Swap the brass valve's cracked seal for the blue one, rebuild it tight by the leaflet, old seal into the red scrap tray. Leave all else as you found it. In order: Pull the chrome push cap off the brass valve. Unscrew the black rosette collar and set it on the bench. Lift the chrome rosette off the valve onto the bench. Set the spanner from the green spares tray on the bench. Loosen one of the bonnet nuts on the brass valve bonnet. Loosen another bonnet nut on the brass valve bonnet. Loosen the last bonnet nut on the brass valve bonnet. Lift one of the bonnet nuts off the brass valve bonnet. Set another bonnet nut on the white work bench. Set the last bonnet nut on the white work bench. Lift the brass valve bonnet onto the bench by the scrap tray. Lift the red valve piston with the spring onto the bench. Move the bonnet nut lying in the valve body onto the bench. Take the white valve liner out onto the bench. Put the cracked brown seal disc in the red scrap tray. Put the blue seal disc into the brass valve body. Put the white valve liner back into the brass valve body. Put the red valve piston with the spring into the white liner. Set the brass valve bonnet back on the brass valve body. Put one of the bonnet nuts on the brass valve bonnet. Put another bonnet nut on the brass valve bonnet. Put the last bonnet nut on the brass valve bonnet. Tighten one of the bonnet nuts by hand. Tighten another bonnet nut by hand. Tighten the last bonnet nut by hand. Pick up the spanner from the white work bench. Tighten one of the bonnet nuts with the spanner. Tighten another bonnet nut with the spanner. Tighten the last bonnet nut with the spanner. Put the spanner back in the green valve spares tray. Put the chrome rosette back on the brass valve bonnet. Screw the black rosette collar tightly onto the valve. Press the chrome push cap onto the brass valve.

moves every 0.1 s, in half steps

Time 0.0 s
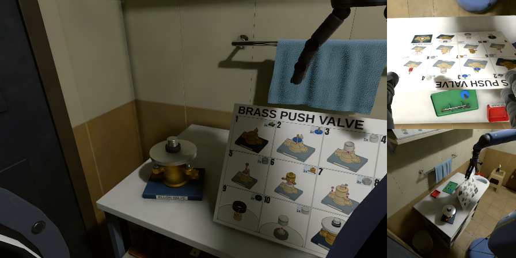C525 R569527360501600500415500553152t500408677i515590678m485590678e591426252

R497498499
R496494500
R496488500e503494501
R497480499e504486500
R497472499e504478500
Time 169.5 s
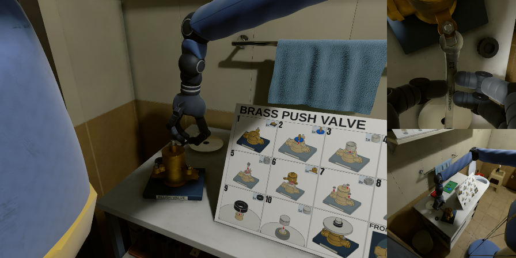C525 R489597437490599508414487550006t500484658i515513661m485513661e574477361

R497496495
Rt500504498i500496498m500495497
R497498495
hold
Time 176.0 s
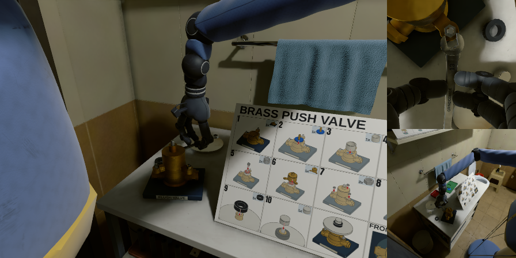C525 R495597432495599512440488579006t500484659i515513661m485512660e579480356

R497498497
hold
R495496495
hold
R495498495
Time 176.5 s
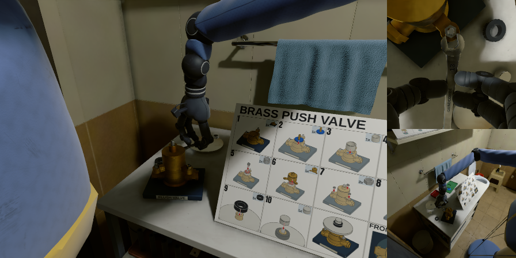C525 R495597432495599512440488579006t500484659i515513661m485512660e579480356

hold
hold
hold
R498494499
R498492500m500496498
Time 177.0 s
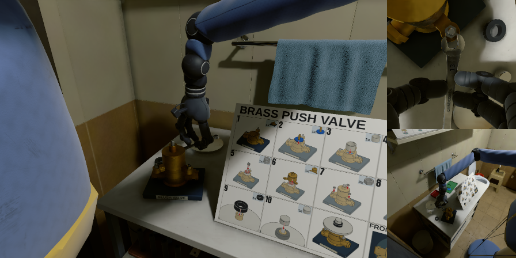C525 R495597432495599512440488579006t500484659i515513661m485512660e579480356

R500486502
R503482505500498500500
R507480511500486500500
R510480516500472500500
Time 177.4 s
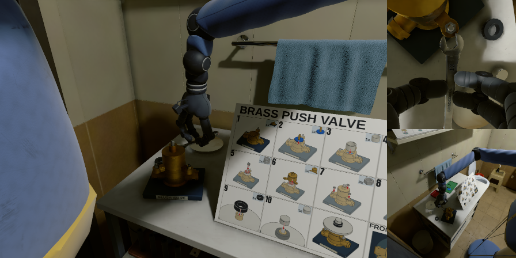C525 R496594433494599511436488576006t500484659i515513661m485512661e580478356

R517486520498458499500
R521494526498444499500e493476512
R524498529498434499500e488470517
R524496529498426499500e486468518
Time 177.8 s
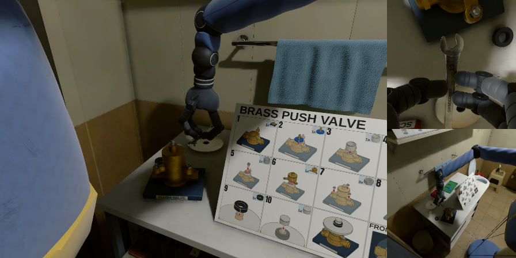C525 R501593439491599507411489545006t500484659i515513661m485512661e578473358

R524494523500422498500e481470523
R523496517499418496500e477470524
R523498511499416496500e475466525
R524500504501416496500e479466522
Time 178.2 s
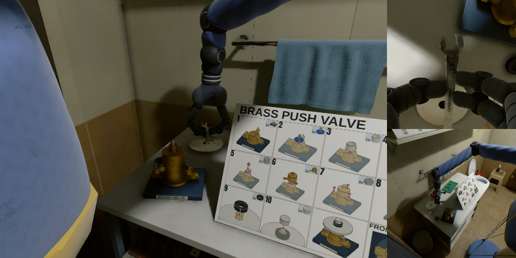C525 R506593443491600500401491485006t500484659i515513661m485512661e574465363

R522508497501416496500e481474517
R520518489501416496500e481482517
R519530483501416498500e483484514
R519540477501416498500
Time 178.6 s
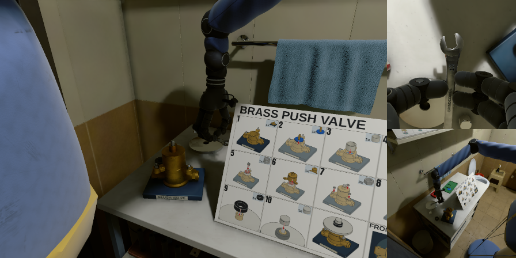C525 R511597441495600496430494429006t500484659i515513661m485512661e571459366

R522546472503418497500
R525550469503420497500
R528548471503428497500
R524542473504440499500e499502502
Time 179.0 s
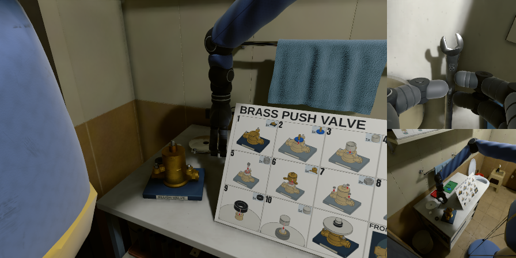C525 R517609435499600497482497402006t500484659i515513661m485512661e570458366

R515536484502466500500
R503528495
R498520500
R498514499500500500500t500503498i500497498m500498499
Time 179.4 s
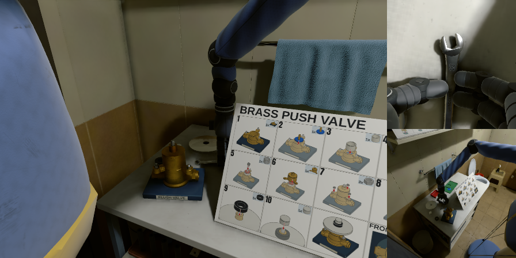C525 R519616434500600497497497400006t500484659i515513661m485512661e569461367

Rt500501499i500499499m500499499
Rt500499500i500501500m500501500
Rt500498500i500503500m500503500
Rt500496500i500504500m500504500
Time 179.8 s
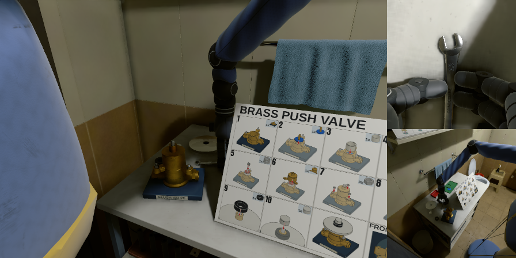C525 R519617433500600497498497400008t500483659i515514660m485513660e569461367

Rt500495500i500505500m500505500
Ri500506500m500506500
Ri500504500m500504500
hold
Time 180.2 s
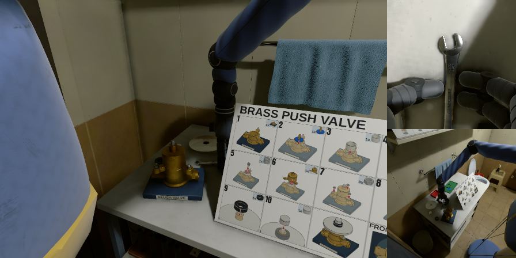C525 R519617433500600497498497400019t500478659i515520660m485519660e569461367

hold
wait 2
R498478499
R498460499t500497500i500503500m500504500
R495452497t500488502i500512500m500512500
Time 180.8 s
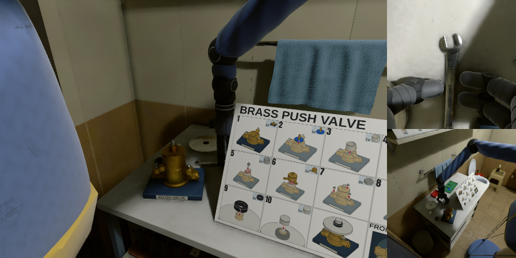C525 R519613433500600497498497400021t500477659i515521660m485521660e571458366

R492456494t500484505i500520508m500520508
R488460495500502500500t500481514i500519515m500519515
R488466495t500474516i500524515m500524515
R488468493t500472511i500525509m500525509
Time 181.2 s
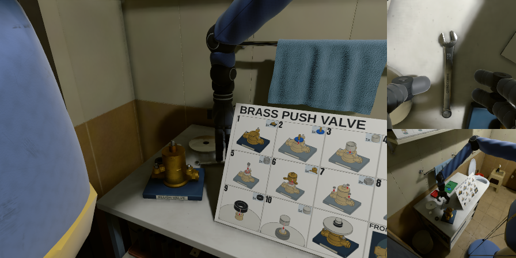C525 R518605432500600498497498400069t500454672i515545675m485545674e573453365

R488468493500502500500t500472504i500524503m500524503e500480502
R488466493t500479501i500522501m500521501
R487466491m500514500
R488466493
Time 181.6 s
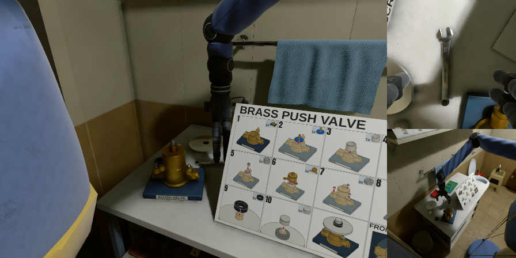C525 R516598431500600498496498400127t500424677i515573678m485573678e573448364

R488466493500502500500
R488466493
R487466491
R486466493500502500500
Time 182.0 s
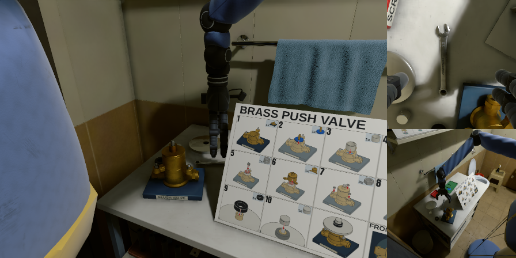C525 R513591429500600498495498400130t500423677i515575678m485575678e575444363

R486466493
R488466493
R488466493
R485466491500502500500
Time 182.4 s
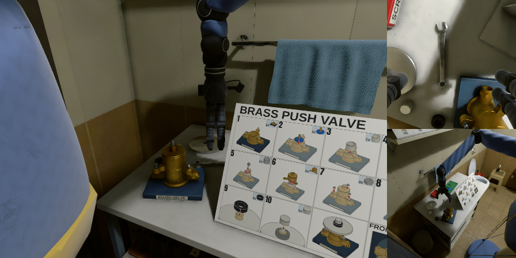C525 R511584428500600499494499400130t500423677i515575678m485575678e576440362

R485466491
R485470491e496480501
R483474490e496482501
R481474490500502498500
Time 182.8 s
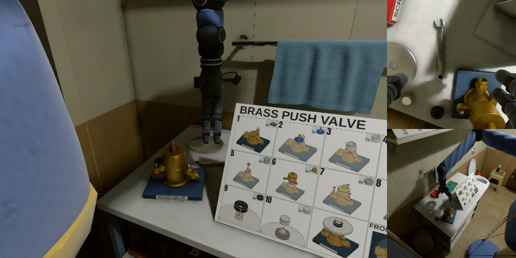C525 R508578426500600499493499400130t500423677i515575678m485575678e576435362

R481476488
R480480486500502500500
R478484485
R476486485
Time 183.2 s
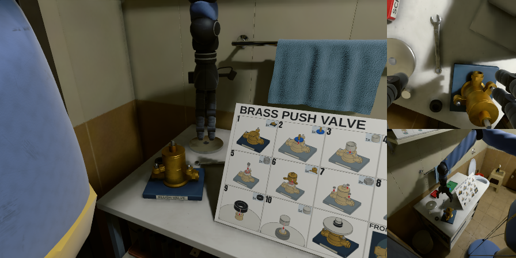C525 R505574423500600499492499400130t500423677i515575678m485575678e575433362

R473490484500502500500
R471492482
R470494480
R470496480
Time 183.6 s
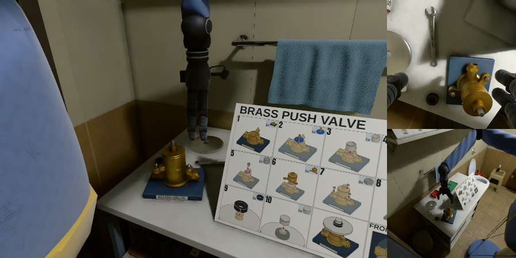C525 R499572420500600499491499400130t500423677i515575678m485575678e574433363

R470498480500502500500
R470498479
R468498479500502500500
R469498481
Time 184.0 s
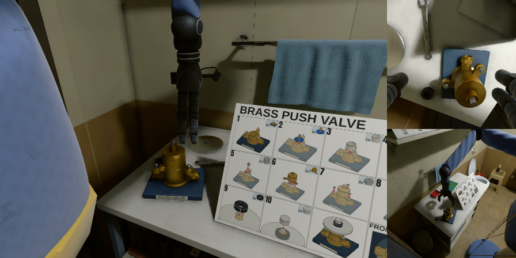C525 R493572416500600500489500401130t500423677i515575678m485575678e572433364

R470498480e488500509
R473498482
R473496484500502500500
R473498482
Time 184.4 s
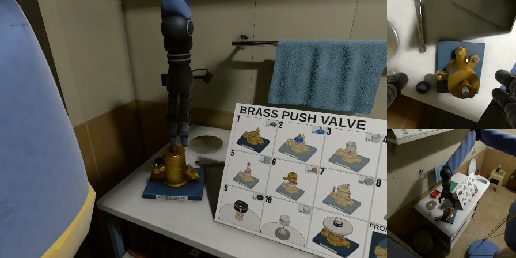C525 R487572412500600500489500401130t500423677i515575678m485575678e570433366

R475498481
R475498483
R476496485500502500500
R476498485
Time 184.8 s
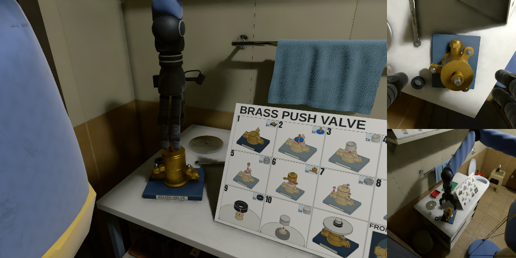C525 R482572409500600500488500401130t500423677i515575678m485575678e568434368

R479498489
R486498493
hold
hold
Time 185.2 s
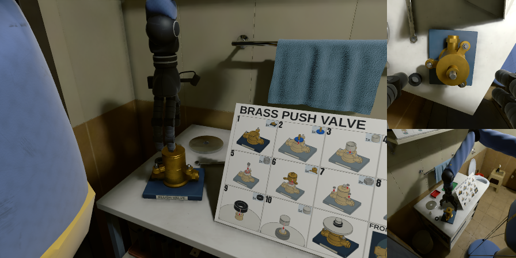C525 R479572407500600500488500401130t500423677i515575678m485575678e566435368

hold
R500514500
R500532500502498500500
R498544500
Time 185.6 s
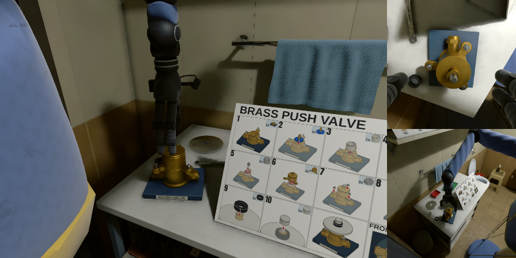C525 R480576407500600500488500401130t500423677i515575678m485575678e566437369

R498550500500498498500e494536508
R500552502e492536508
R498550500e492536508
R496538499e495528505
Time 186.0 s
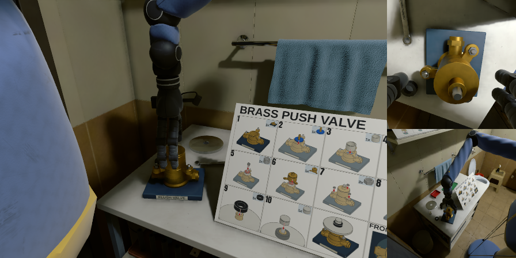C525 R480587408500600499489499401130t500423677i515575678m485575678e564445371

R498526499
R500512498
R498498500
hold
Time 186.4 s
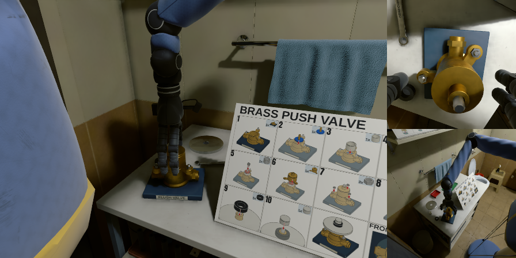C525 R480591408500600500489500401130t500423677i515575678m485575678e564447371

hold
hold
hold
R514506464
R527512434
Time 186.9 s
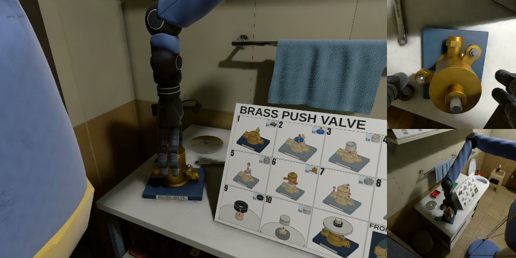C525 R481592405501600500489500401130t500423677i515575678m485575678e565448370

R515510453
R493506489t500501500
R481504517
R478502526
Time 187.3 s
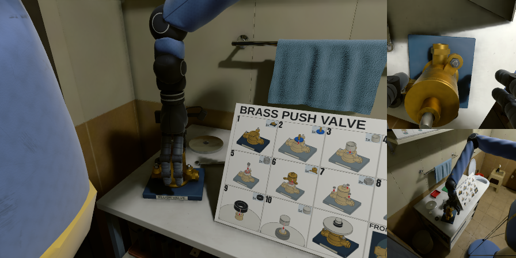C525 R483593401501600501488501401128t500425677i515575678m485575678e568449369

R467502518t500498499
R460500504
R469500483e486504510
R480498470t500506501e499502502
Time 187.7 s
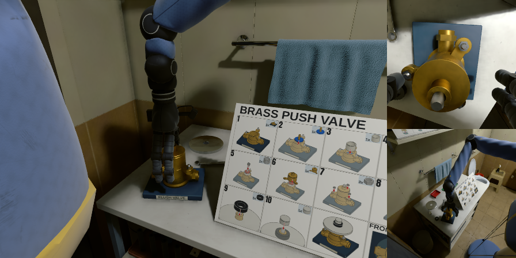C525 R477594403501600501488501401136t500417675i515575678m485575678e563450372

R484496475t500508502e497502503
R486494493t500510503
R509490529t500508502
R535488551t500501500
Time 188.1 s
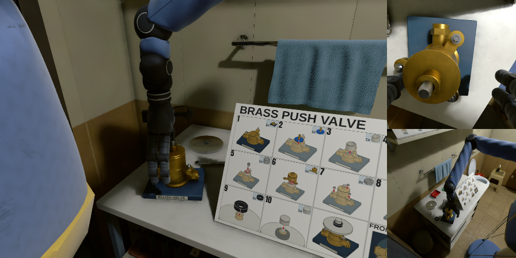C525 R475593402500600500489500401126t500426677i515575678m485575678e562449372

R548496509t500497500
R540508455e549502472
R516506457t500498500e527502485
R491504488500500500500
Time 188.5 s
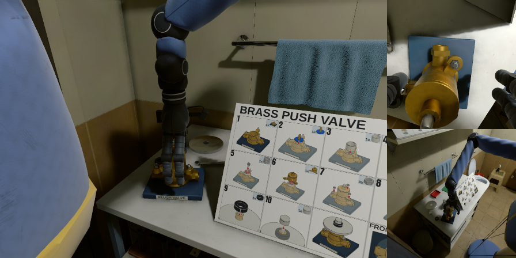C525 R484593400500600500489500401130t500423677i515575678m485575678e569448368

R481502515
R478500526
R468502520
R460502506
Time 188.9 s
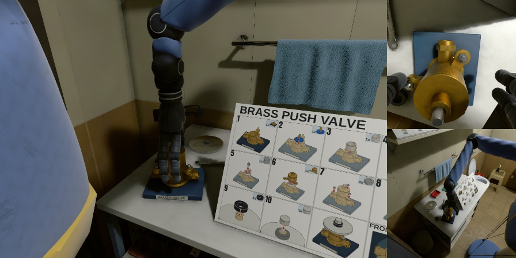C525 R481594404500600501487501401133t500420676i515575678m485575678e565449370

R467500483
R480498468t500505501
R484496475t500508501
R486494493t500510502
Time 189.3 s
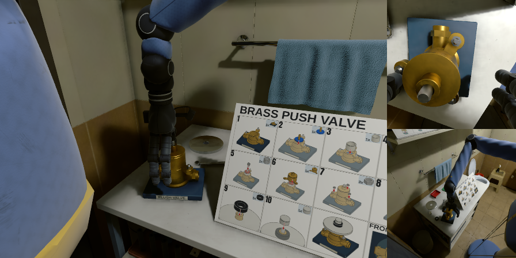C525 R475593400500600501489501401134t500419675i515575678m485575678e563450372

R509490527t500509502e500494500
R535488549t500501501e517484492
R548496509t500498500e536490477
R540506455t500497499e544504471
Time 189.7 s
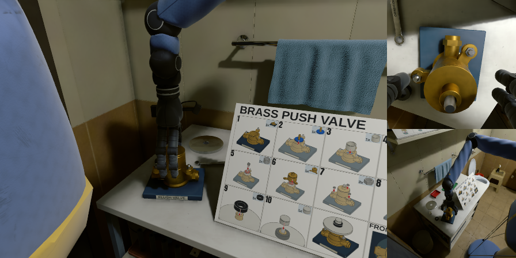C525 R481592405500600500489500401128t500425677i515575678m485575678e566448370

R516508455e525508484
R491500490e499506502
R480502517e482510513
R478502526e481508513
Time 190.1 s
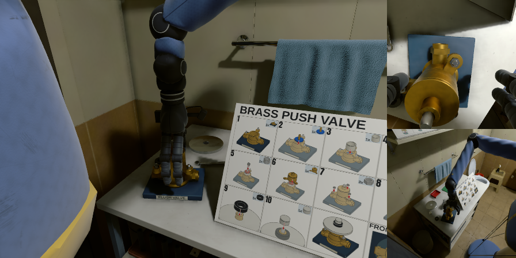C525 R483593401501600500488500401128t500425676i515575678m485575678e567449369

R468500520t500498500e479508515
R462500503t500500501e477508516
R469498483e488506509
R480498470t500505502e499504502
